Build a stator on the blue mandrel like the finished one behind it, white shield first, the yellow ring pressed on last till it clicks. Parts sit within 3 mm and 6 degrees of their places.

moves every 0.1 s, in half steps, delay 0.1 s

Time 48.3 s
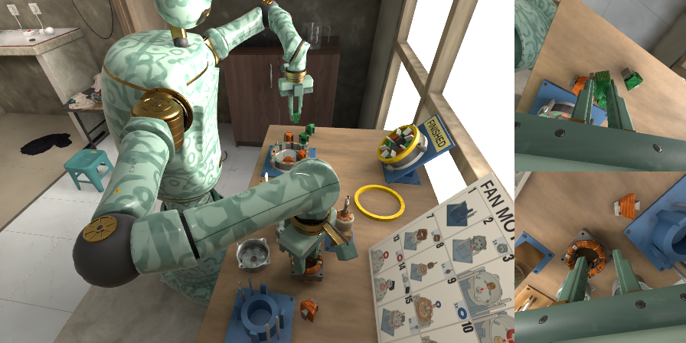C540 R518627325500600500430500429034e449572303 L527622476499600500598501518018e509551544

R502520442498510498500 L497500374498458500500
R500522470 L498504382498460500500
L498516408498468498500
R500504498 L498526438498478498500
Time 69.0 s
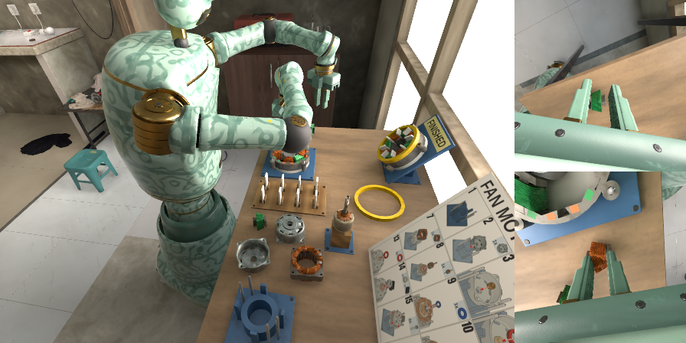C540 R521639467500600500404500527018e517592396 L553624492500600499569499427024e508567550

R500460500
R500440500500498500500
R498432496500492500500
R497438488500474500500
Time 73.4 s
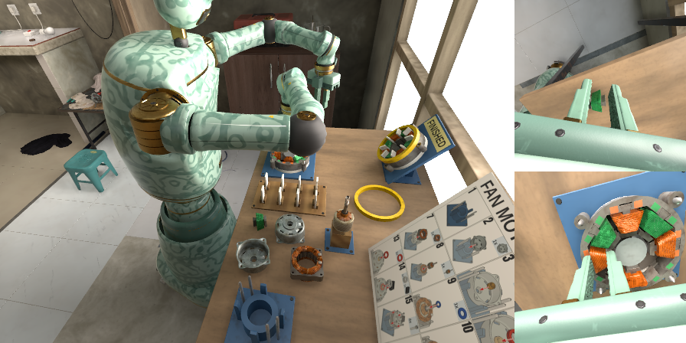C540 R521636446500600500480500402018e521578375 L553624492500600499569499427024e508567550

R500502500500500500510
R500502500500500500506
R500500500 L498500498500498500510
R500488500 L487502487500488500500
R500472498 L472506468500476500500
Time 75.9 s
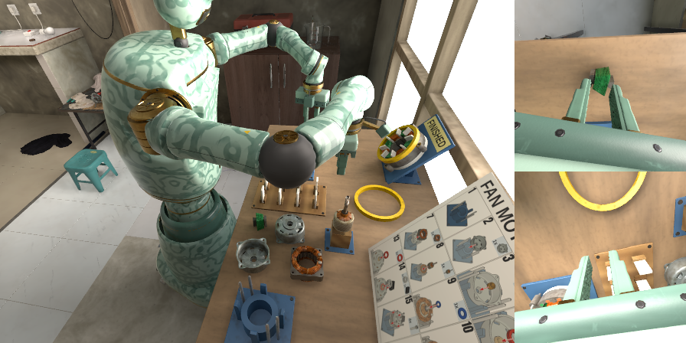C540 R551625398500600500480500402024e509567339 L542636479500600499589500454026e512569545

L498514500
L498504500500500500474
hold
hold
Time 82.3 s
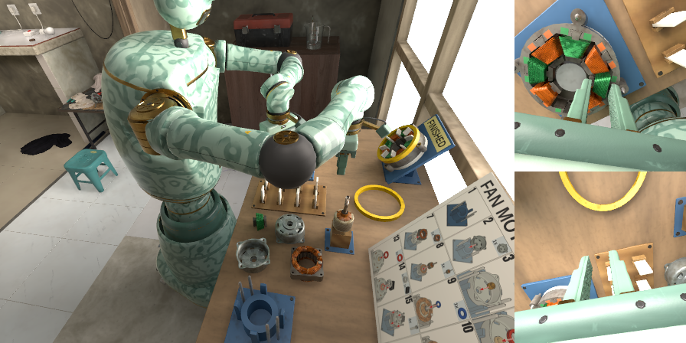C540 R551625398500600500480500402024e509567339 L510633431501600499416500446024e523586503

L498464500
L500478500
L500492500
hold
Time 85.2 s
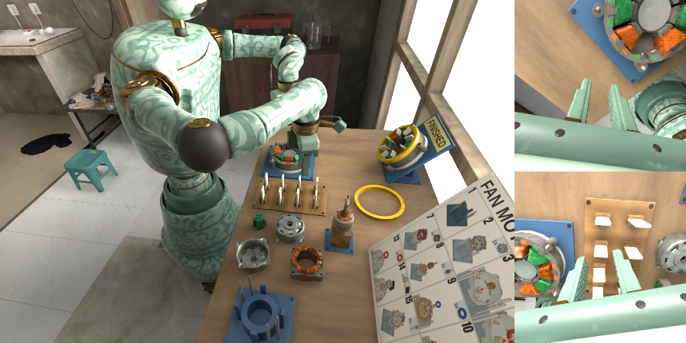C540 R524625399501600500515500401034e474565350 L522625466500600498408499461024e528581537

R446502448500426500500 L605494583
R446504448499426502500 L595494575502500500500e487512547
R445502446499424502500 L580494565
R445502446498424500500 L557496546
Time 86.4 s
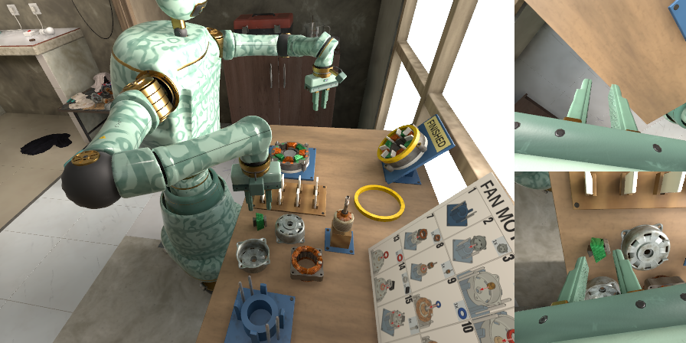C540 R494630370501600500600499502034e432568334 L551624488500600499408499461024e524584554

hold
hold
hold
R500516498500500498492
R500532498500502498500
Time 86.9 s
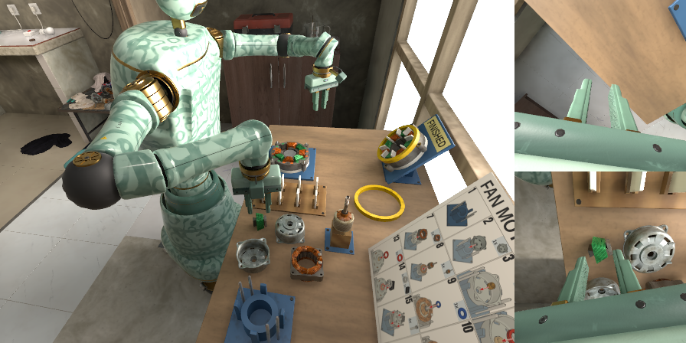C540 R494631369500600500600500504034e432568334 L551624488500600499408499461024e524584554

R498534499
R500526498
R500514500
R500504500500500500474
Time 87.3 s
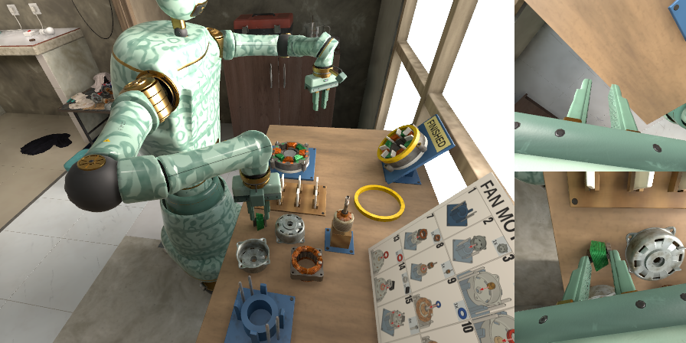C540 R493638369501600500600499503026e432570333 L551624488500600499408499461024e524584554

hold
R498500500
hold
R498496500
R498478500
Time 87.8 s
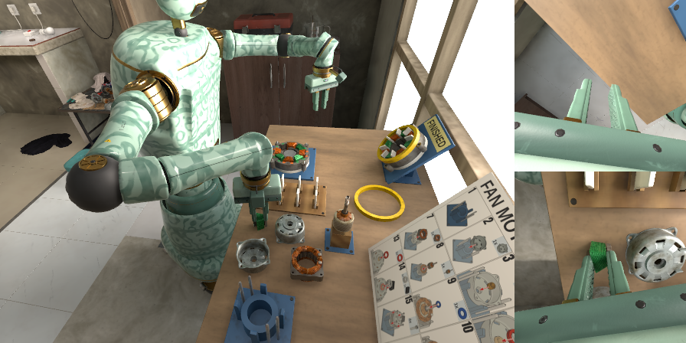C540 R494638369500600500600500503018e432570333 L551624488500600499408499461024e524584554

R500456502
R501438506500502500500
R501432514500506500500
R510440547500518500500e536468505
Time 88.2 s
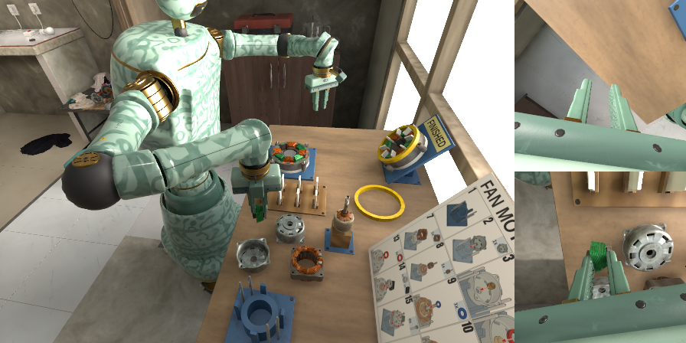C540 R494629370501600500600499502018e431568333 L551624488500600499408499461024e524584554

R520456581500530500500
R529474608500540500500
R531490622502546500500
R532500628502550500500
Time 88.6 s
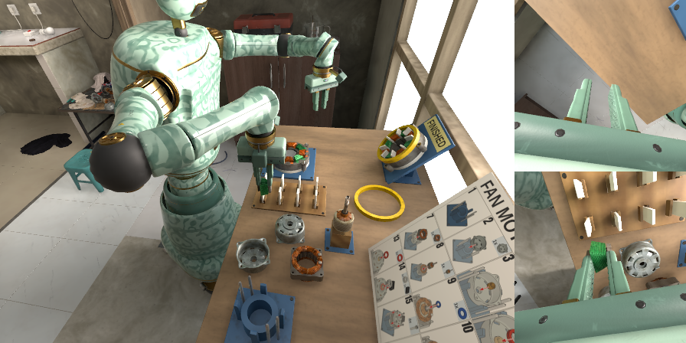C540 R499621387501600499598499479018e444562336 L551624488500600499408499461024e524584554

R532502628502550500500
R532500630502550500500
R531498630502550500500
R531500630501548498500
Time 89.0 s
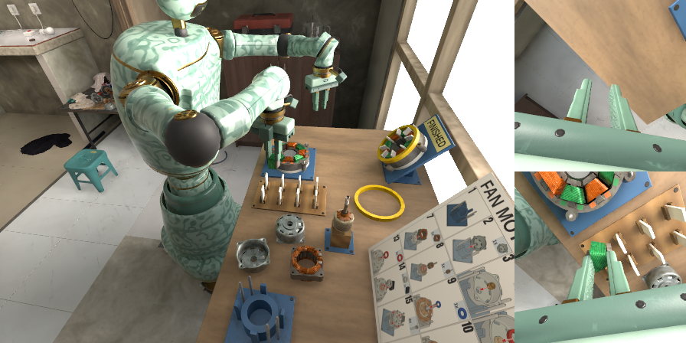C540 R506621414500600499584500446018e470560348 L551624488500600499408499461024e524584554

R532500626501548498500
R528502613502544500500
R523506593502536500500
R514514565501524498500
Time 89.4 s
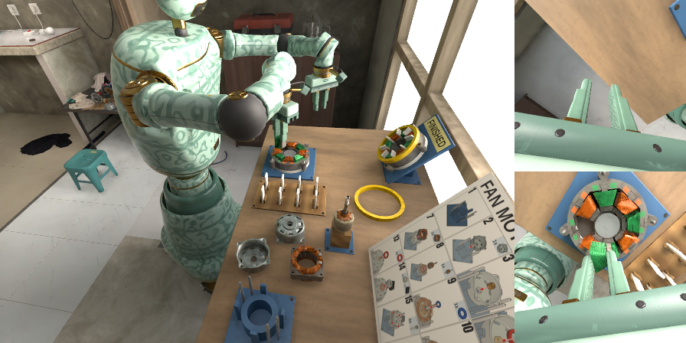C540 R512621439500600499562500422018e490562368 L551624488500600499408499461024e524584554

R509516535501514498500
R503512514
R501504504502502500500
hold
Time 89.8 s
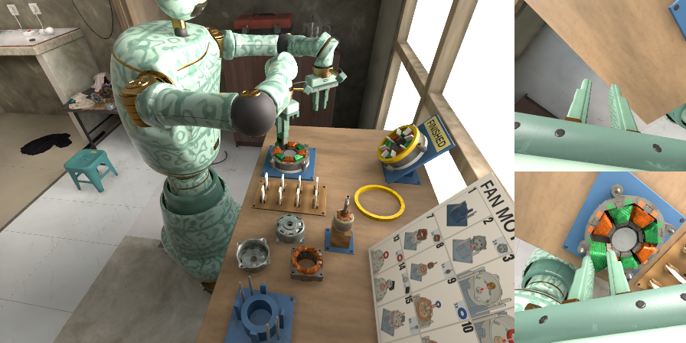C540 R514624445500600500555500416018e495565376 L551624488500600499408499461024e524584554

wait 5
R498498500
R498500499
R498502499500498502500
R498504500
R498506500500500500500
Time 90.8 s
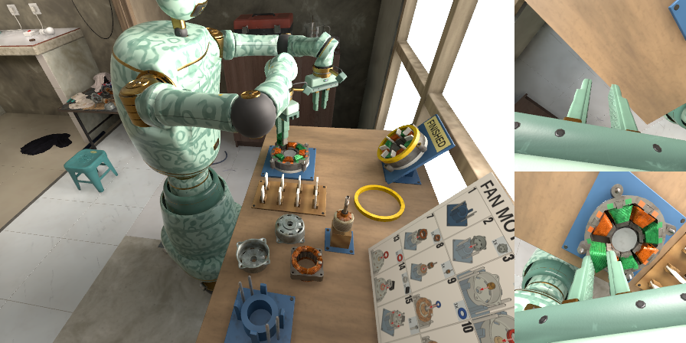C540 R514625445500600500555500416018e495565375 L551624488500600499408499461024e524584554

R498510500
R498510500
R498510500
R500510500
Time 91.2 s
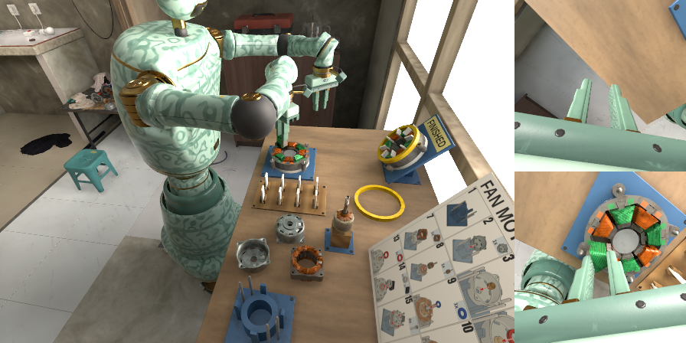C540 R513627445500600501555500416018e495567375 L551624488500600499408499461024e524584554

R500510500
R498510500
R498510500
R498510500
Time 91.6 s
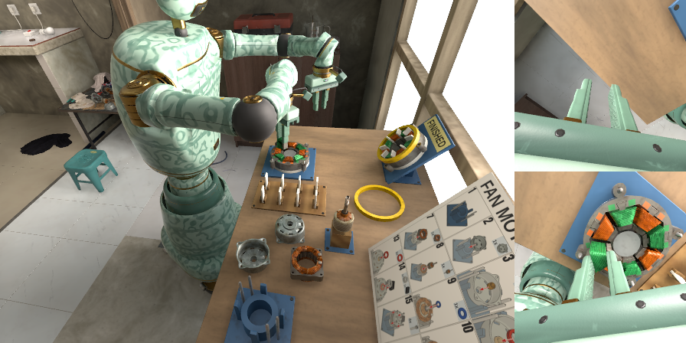C540 R513629445500600500555500416018e495568376 L551624488500600499408499461024e524584554

R500510500
R498510500
R498510500
R498510500
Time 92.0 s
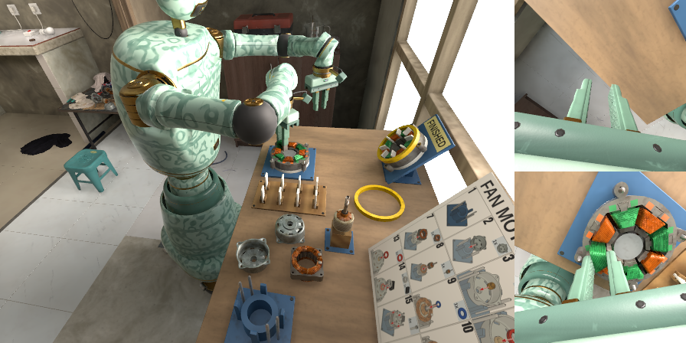C540 R514632445500600500555500416018e495570376 L551624488500600499408499461024e524584554

R498510500
R498510500
R498510500
R500508500
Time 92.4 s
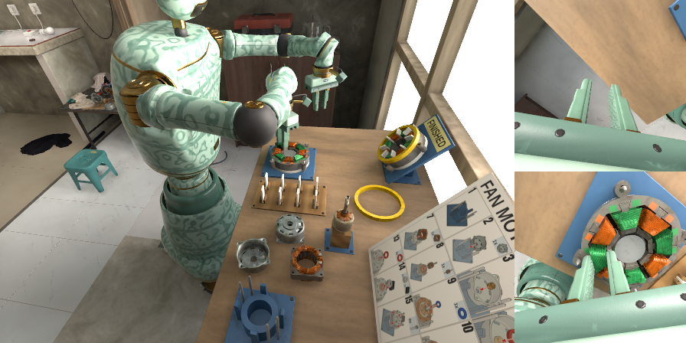C540 R513634445500600500555500416018e495571376 L551624488500600499408499461024e524584554

R500508500
hold
R498502500
hold
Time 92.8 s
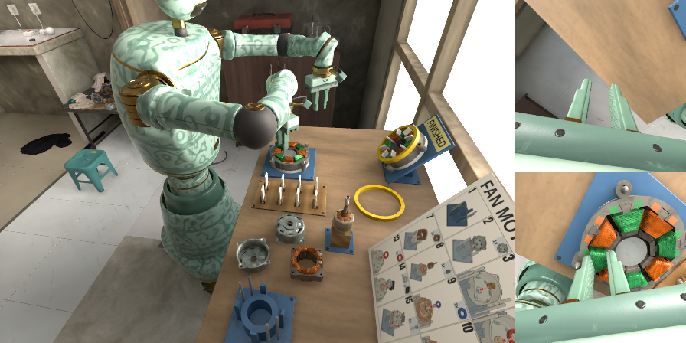C540 R514636445500600501555500416018e495572376 L551624488500600499408499461024e524584554

hold
R500498500
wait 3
R498500500500500500510
R498500500500500500506
hold
hold
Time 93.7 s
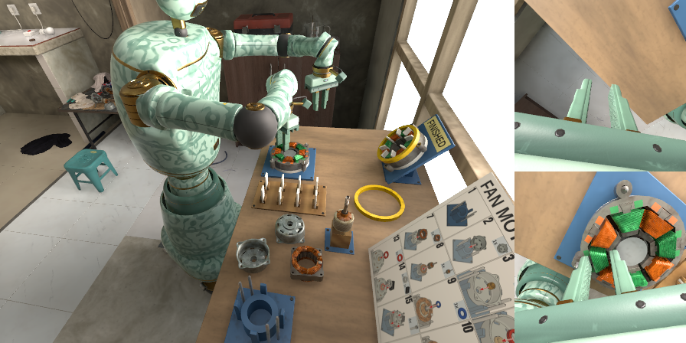C540 R513636445500600501555501416024e495572376 L551624488500600499408499461024e524584554

R500498500
R498486500
R498470499500498500500
R491460480500488500500
R483458455500476500492
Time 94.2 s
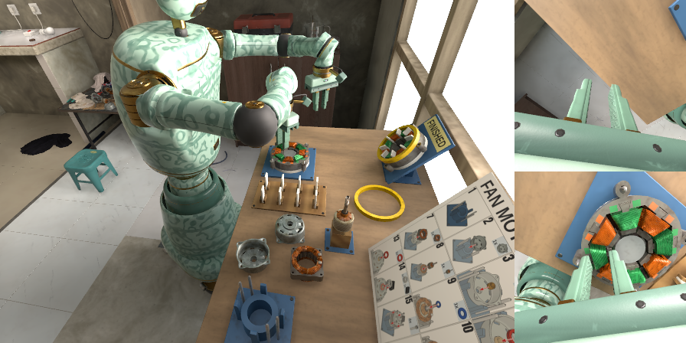C540 R513633445500600500555500417024e495570376 L551624488500600499408499461024e524584554

R470470423500458500500
R462486398500442500500
R457498387500436500500
R456500389500436500500
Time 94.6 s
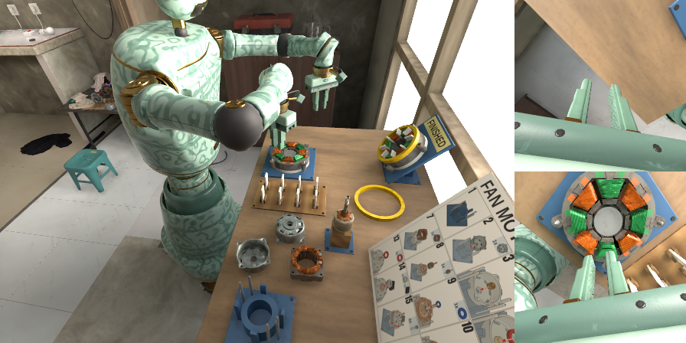C540 R508627430501600501577500436016e486564362 L551624488500600499408499461024e524584554

R461506402498442500500
R469512419498452500500
R480518445498468500500
R489520472498484500500
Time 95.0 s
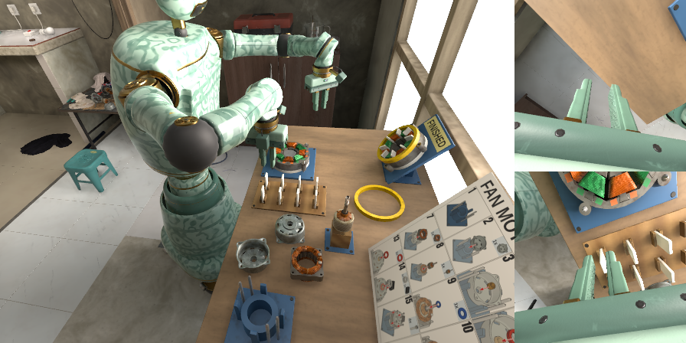C540 R500628410501600501596499472016e467563346 L551624488500600499408499461024e524584554

R495516489
hold
R500500500500500500500
hold
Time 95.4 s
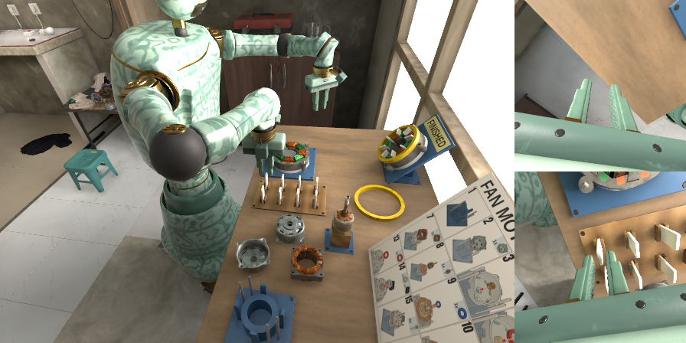C540 R499632406501600500598499480016e464564344 L551624488500600499408499461024e524584554

hold
R498506500
R498512500
R498514500
R498514500
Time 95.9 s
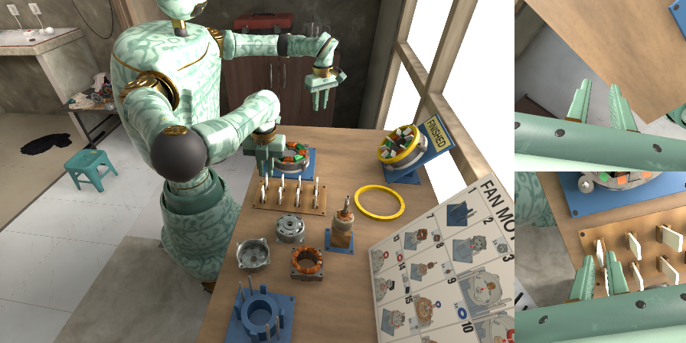C540 R499633406501600500598499480016e464564344 L551624488500600499408499461024e524584554

hold
R500502500500500500484
hold
hold
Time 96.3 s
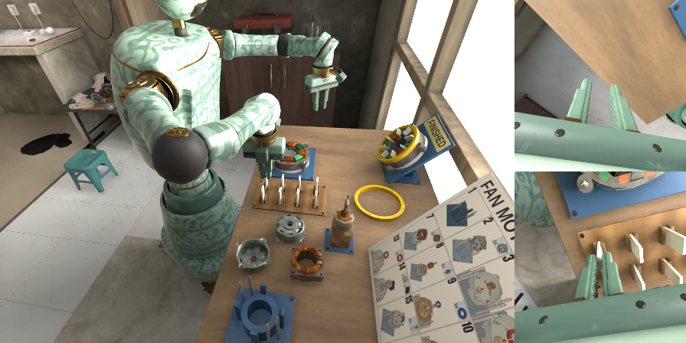C540 R499635406500600500598500480004e465565344 L551624488500600499408499461024e524584554

hold
R498496500
R498480500
R498460500
R501440506500504500500
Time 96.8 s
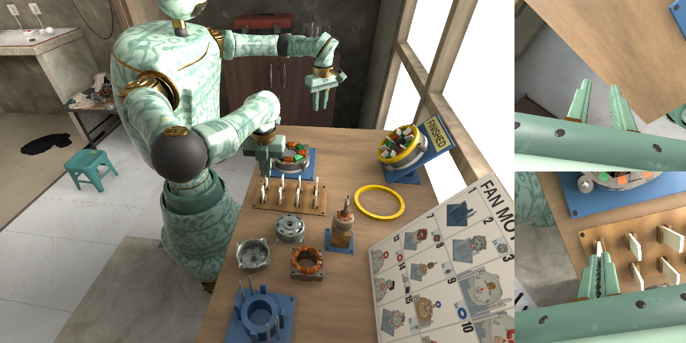C540 R499632406501600500598499480004e464565344 L551624488500600499408499461024e524584554

R511430518500508500500
R531444548500524500500
R550466576500540500500
R555488587500544500500
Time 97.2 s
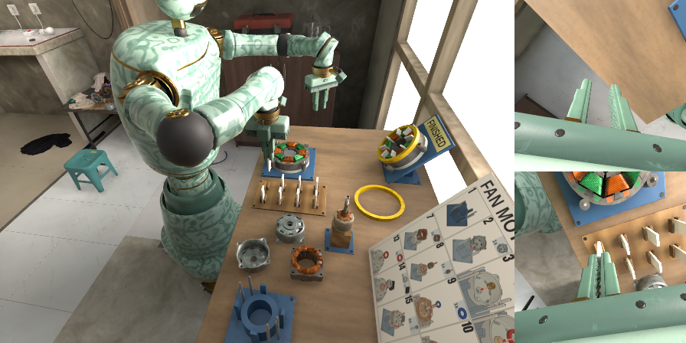C540 R503620413501600500595499467004e468559347 L550624488500600499408499461024e524584554

R549502581500540500500
R534514555502528500500
R520520532501516498500
R509516512
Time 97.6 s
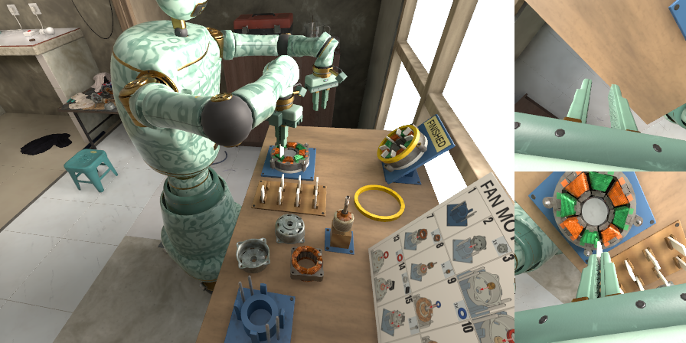C540 R512621427500600500584500445004e484559360 L551624488500600499408499461024e524584554

R501506504500502500500
hold
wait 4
R498500499
hold
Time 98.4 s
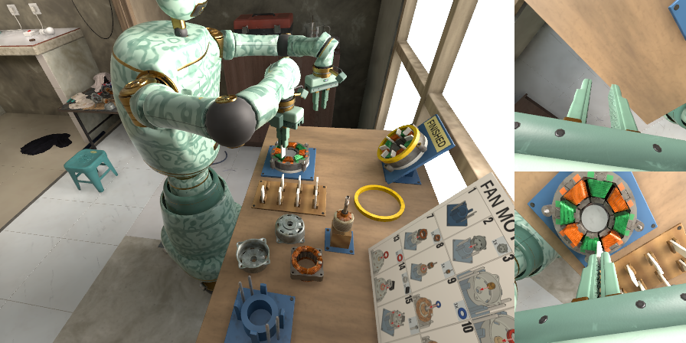C540 R513622428500600500583500444004e485561362 L551624488500600499408499461024e524584554

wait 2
R500498500
R500498500500500498500
R500500500
R500502500
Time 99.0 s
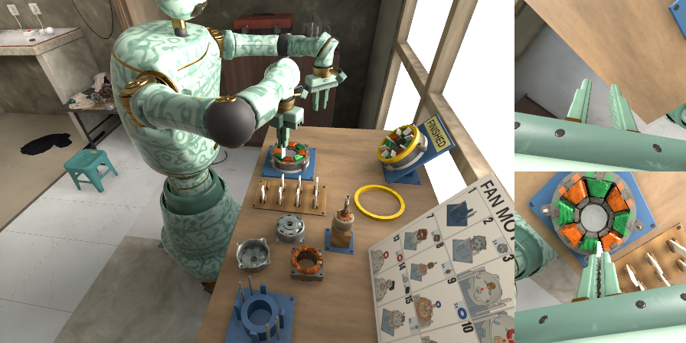C540 R513623428501600500583499444004e485561362 L551624488500600499408499461024e524584554

R500504500
R500508500
R498510500
R498510500
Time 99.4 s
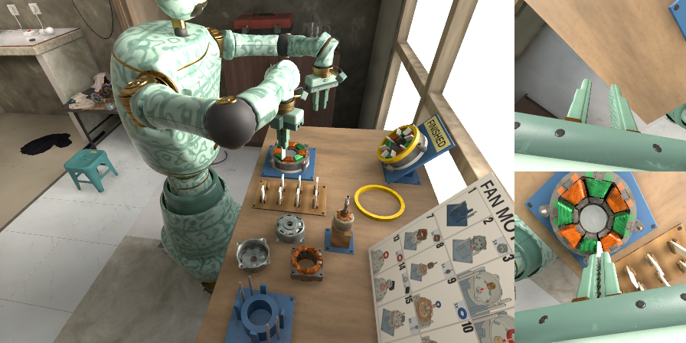C540 R513624428501600500583499444004e485561362 L551624488500600499408499461024e524584554

R500510500
R500510500
R498512500
R498512500
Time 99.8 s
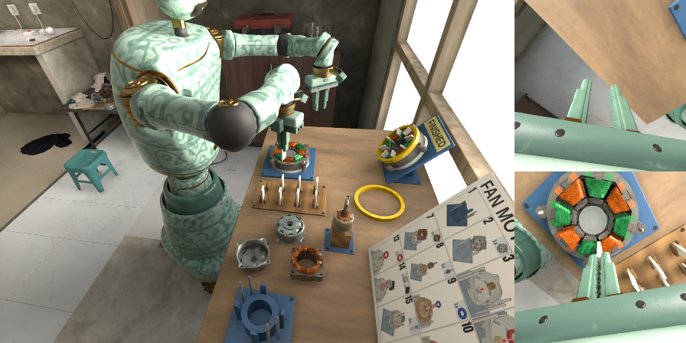C540 R513626428501600500583499444004e485563362 L551624488500600499408499461024e524584554

R498510500
R500510500
R500510500
R500510500
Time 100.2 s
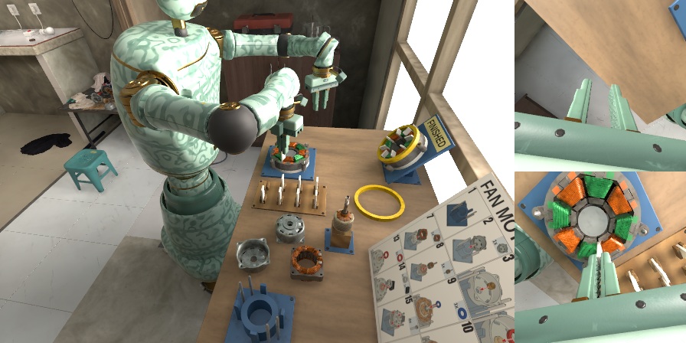C540 R513629428501600500583499444004e486564362 L551624488500600499408499461024e524584554

R498512500
R498512500
R498510500
R500510500
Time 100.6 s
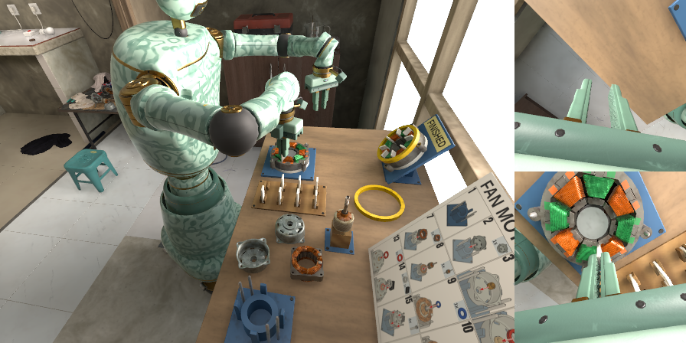C540 R513632428501600500583499444004e486566362 L551624488500600499408499461024e524584554

R500510500
R500508500
R498504500
R498502500
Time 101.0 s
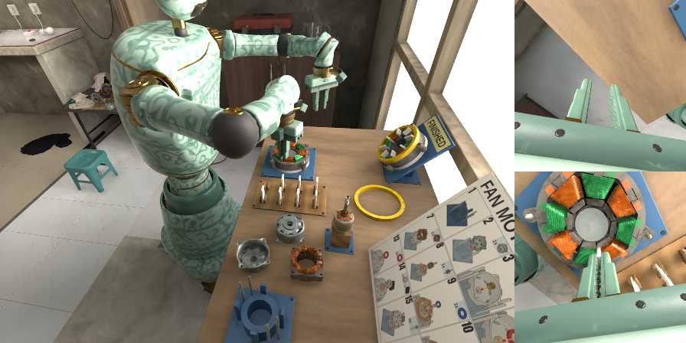C540 R513634428501600500583499444004e486567362 L551624488500600499408499461024e524584554

hold
hold
R498500500500500500510
hold
hold
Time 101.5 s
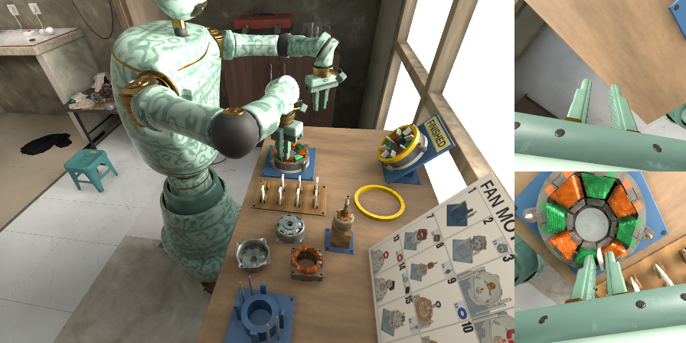C540 R513634428501600500583499444014e486567362 L551624488500600499408499461024e524584554

hold
R500494500
R499478496500498500500
R498464482500492500500
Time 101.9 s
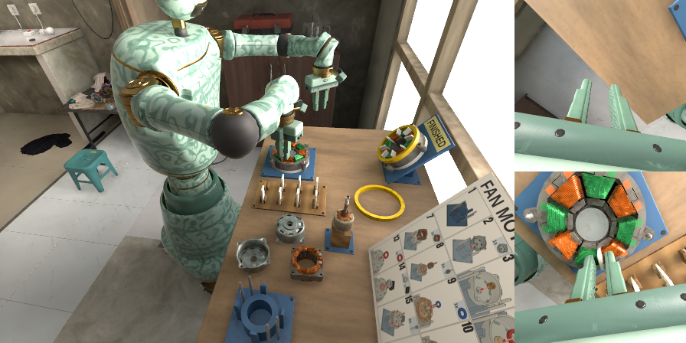C540 R513633428501600500583499444014e486567362 L551624488500600499408499461024e524584554

R494466444500474500500
R490480410500458502503
R489496398500454502500
R490510410500460500500
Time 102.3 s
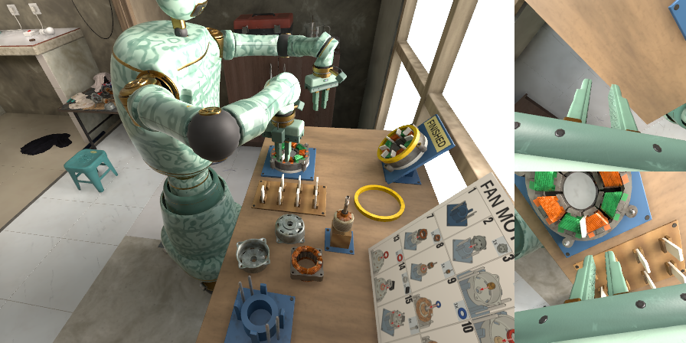C540 R512627414501600500593500463017e478562354 L551624488500600499408499461024e524584554

R495520439500472500500
R497520470498486500500
R500514490
hold
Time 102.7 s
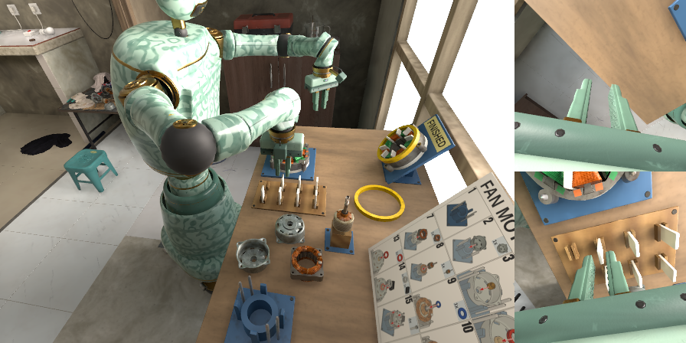C540 R511631403500600500598500479017e468563346 L551624488500600499408499461024e524584554

R498500500500500500500
hold
R498500500
R498506500
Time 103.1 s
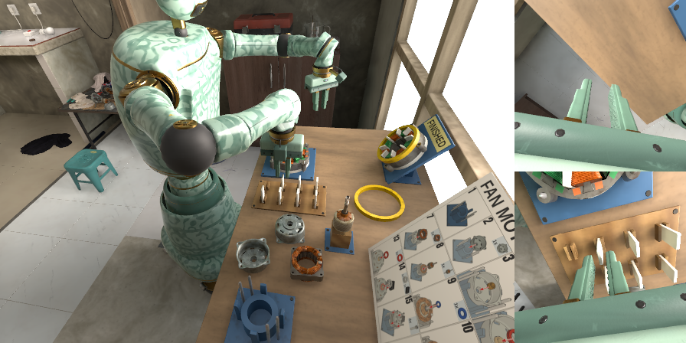C540 R511632403500600500598500479017e468563346 L551624488500600499408499461024e524584554

R498512500500498500500
R498516500
R498512500
R500506502
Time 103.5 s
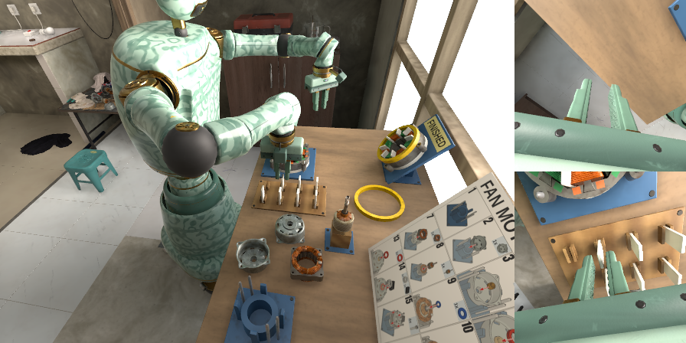C540 R511634403500600500598500480017e468565346 L551624488500600499408499461024e524584554

R500500502500500500483
hold
hold
hold
R498494500
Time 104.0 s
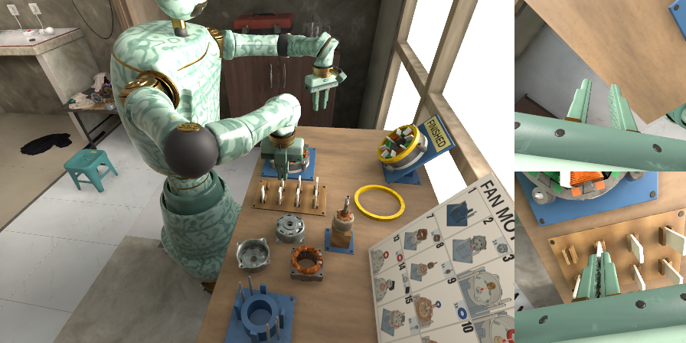C540 R511635403500600500598500480004e469565346 L551624488500600499408499461024e524584554

R498476500
R500454502
R502436508500496500500
R508434525500488500500
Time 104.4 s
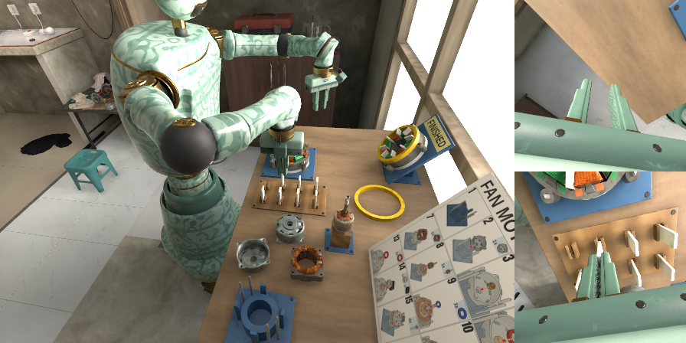C540 R511628404500600500598500480004e468563346 L551624488500600499408499461024e524584554

R525450558500472500500
R538470585500460500500e569468563
R539492591500456500500
R533506576500462500500
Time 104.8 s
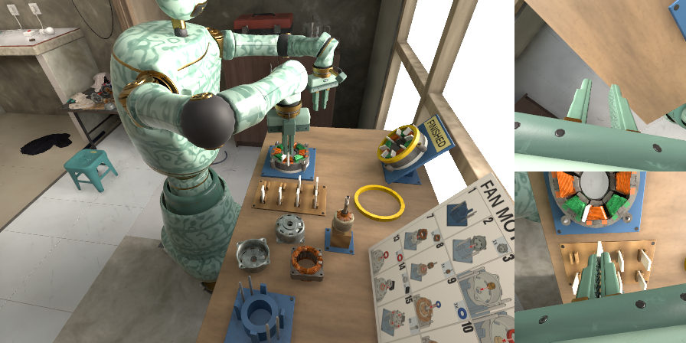C540 R517619417500600500600500502004e477556354 L551624488500600499408499461024e524584554

R520516549502476500500
R510518524501488498500
R504510509
R501502504500498500500
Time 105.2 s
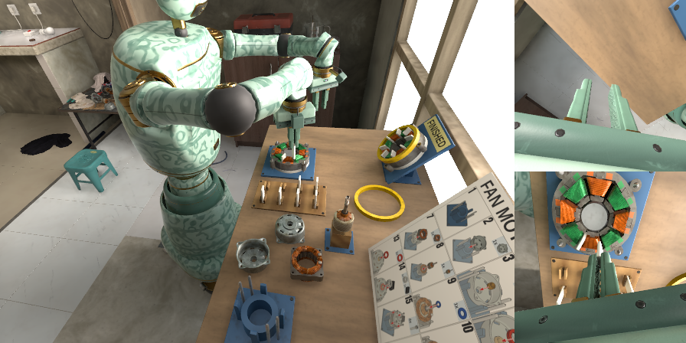C540 R521622426500600500598500518004e486556364 L551624488500600499408499461024e524584554

hold
hold
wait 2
R498500500500500502500
R498502500
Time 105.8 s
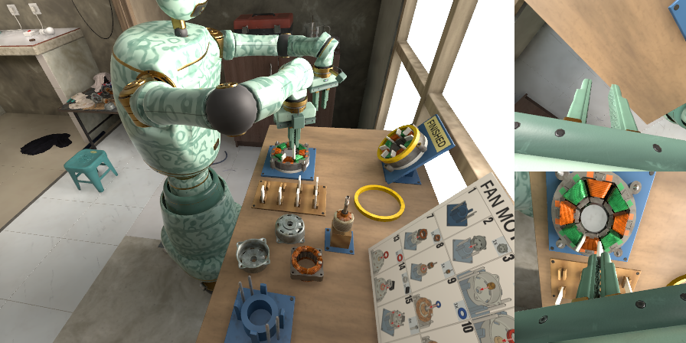C540 R521622426500600500598500519004e486556364 L551624488500600499408499461024e524584554

R498504500
R498506500
R498510500
R498512500
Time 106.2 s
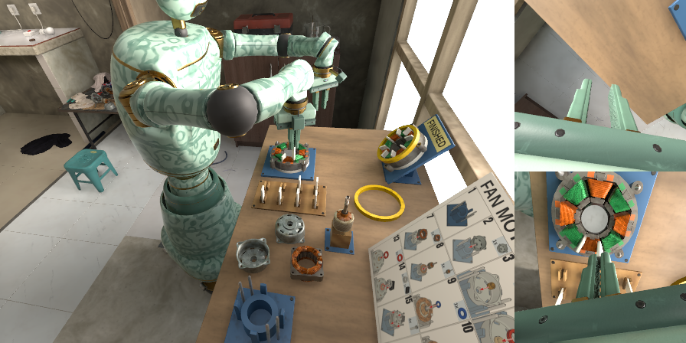C540 R521624426499600501598501519004e486556364 L551624488500600499408499461024e524584554

R498510500
R498510500
R498510500
R500510500
